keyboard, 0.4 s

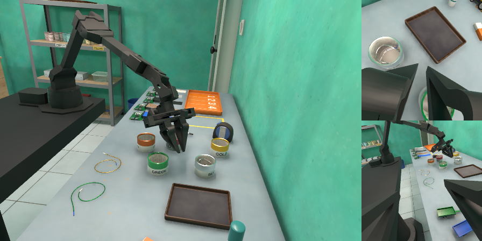R -303 186 158, 24 29 93, 97 -9 -22, 66. L 20 322 541, 34 81 -49, -83 1 -55, 13. Camera 407, 3 40 91, 100 -7 0

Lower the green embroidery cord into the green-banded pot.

L> a79 f9 s29 k2 e9 l1 z4
